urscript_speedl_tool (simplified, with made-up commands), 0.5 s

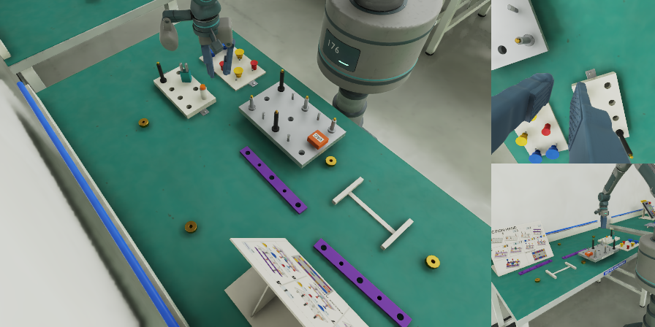R -111 656 730, 0 100 -1, -100 0 -7, 25. Base. Camera 1652, -3 84 54, 100 3 0

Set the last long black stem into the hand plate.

speedl(in_tool([-0.147, 0.191, 0.030, 0.00, 0.00, 0.00]), a=5)
rq_move(185)
set_base([0.000, 0.000, 0.000])
